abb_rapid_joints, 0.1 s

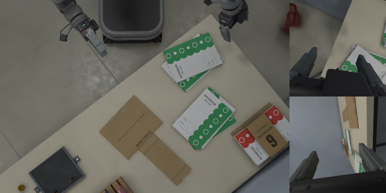R joints 7 37 47 102 -44 -88 -94, 501 -88 123, 80 60 -11, -8 -6 -99, 94. L joints 25 28 -1 124 114 -12 -93, 429 410 153, 28 34 -90, 76 -65 -1, 94. Torso joints 736. Base. Camera 812 63 1362, -11 0 -99, 2 100 0
T_ROB_R: MoveAbsJ [7.0,36.7,46.6,102.4,-43.5,-88.2,-94.0], vmax, fine, tool0;
T_ROB_R: g_MoveTo 94.0;
T_ROB_L: MoveAbsJ [25.4,27.7,-0.6,124.1,113.9,-11.8,-92.6], vmax, fine, tool0;
T_ROB_L: g_MoveTo 94.0;
Set_torso [736.1];
Set_base [0.0,0.0,0.0];

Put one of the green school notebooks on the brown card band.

T_ROB_R: MoveAbsJ [7.1,35.7,46.3,103.4,-43.6,-87.9,-93.7], vmax, fine, tool0;
T_ROB_L: MoveAbsJ [25.4,27.7,-1.9,124.7,116.8,-12.1,-95.6], vmax, fine, tool0;
Set_torso [708.8];
Set_base [0.1,-0.1,0.0];
